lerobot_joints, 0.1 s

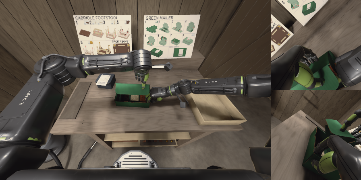R joints 100 48 -131 104 -6 25 77, 425 -93 916, 5 36 -93, 8 93 36, 3, tips 13 36 123, 23 53 125, 7 55 124, -11 43 56, -22 42 51. L joints 93 12 -87 100 59 -89 82, 479 -49 1031, -5 0 -100, -99 9 5, 50, tips 15 -13 124, 21 -76 126, 4 -79 125, -13 -75 122, -28 -77 110. Torso joints 438. Base. Head 0 49. Camera 101 -2 1405, 66 0 -75, 0 -100 0
{"right_j1.pos": 100.4, "right_j2.pos": 48.2, "right_j3.pos": -130.7, "right_j4.pos": 104.4, "right_j5.pos": -6.0, "right_j6.pos": 25.4, "right_j7.pos": 77.0, "right_grip.pos": 4, "right_thumb_x.pos": 13.4, "right_thumb_y.pos": 35.7, "right_thumb_z.pos": 122.9, "right_index_x.pos": 22.8, "right_index_y.pos": 53.4, "right_index_z.pos": 125.2, "right_middle_x.pos": 7.2, "right_middle_y.pos": 54.9, "right_middle_z.pos": 124.3, "right_ring_x.pos": -10.6, "right_ring_y.pos": 42.8, "right_ring_z.pos": 55.7, "right_little_x.pos": -22.2, "right_little_y.pos": 42.0, "right_little_z.pos": 51.1, "left_j1.pos": 92.8, "left_j2.pos": 12.3, "left_j3.pos": -86.6, "left_j4.pos": 100.2, "left_j5.pos": 59.3, "left_j6.pos": -88.8, "left_j7.pos": 82.3, "left_grip.pos": 52, "left_thumb_x.pos": 15.3, "left_thumb_y.pos": -12.5, "left_thumb_z.pos": 124.5, "left_index_x.pos": 21.1, "left_index_y.pos": -75.9, "left_index_z.pos": 125.7, "left_middle_x.pos": 4.0, "left_middle_y.pos": -78.5, "left_middle_z.pos": 125.3, "left_ring_x.pos": -12.8, "left_ring_y.pos": -74.7, "left_ring_z.pos": 121.5, "left_little_x.pos": -27.7, "left_little_y.pos": -76.6, "left_little_z.pos": 109.6, "t1.pos": 438.3, "forward.pos": 0.0, "left.pos": 0.0, "turn_left.pos": 0.0, "pan.pos": -0.1, "tilt.pos": 48.7}

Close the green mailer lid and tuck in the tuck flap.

{"right_j1.pos": 100.0, "right_j2.pos": 48.2, "right_j3.pos": -130.4, "right_j4.pos": 104.1, "right_j5.pos": -6.0, "right_j6.pos": 25.9, "right_j7.pos": 76.5, "right_grip.pos": 0, "right_thumb_x.pos": 12.5, "right_thumb_y.pos": 69.8, "right_thumb_z.pos": 105.8, "right_index_x.pos": 16.8, "right_index_y.pos": 24.5, "right_index_z.pos": 108.2, "right_middle_x.pos": 5.6, "right_middle_y.pos": 43.9, "right_middle_z.pos": 119.2, "right_ring_x.pos": -10.8, "right_ring_y.pos": 43.0, "right_ring_z.pos": 55.6, "right_little_x.pos": -21.8, "right_little_y.pos": 42.0, "right_little_z.pos": 51.2, "left_j1.pos": 92.6, "left_j2.pos": 12.0, "left_j3.pos": -86.4, "left_j4.pos": 99.1, "left_j5.pos": 60.2, "left_j6.pos": -88.9, "left_j7.pos": 81.9, "left_grip.pos": 49, "left_thumb_x.pos": 14.9, "left_thumb_y.pos": -15.8, "left_thumb_z.pos": 124.4, "left_index_x.pos": 21.1, "left_index_y.pos": -75.9, "left_index_z.pos": 125.7, "left_middle_x.pos": 4.1, "left_middle_y.pos": -78.6, "left_middle_z.pos": 125.3, "left_ring_x.pos": -12.7, "left_ring_y.pos": -74.8, "left_ring_z.pos": 121.5, "left_little_x.pos": -27.7, "left_little_y.pos": -76.8, "left_little_z.pos": 109.5, "t1.pos": 438.2, "forward.pos": 0.0, "left.pos": 0.0, "turn_left.pos": 0.0, "pan.pos": 0.0, "tilt.pos": 48.6}
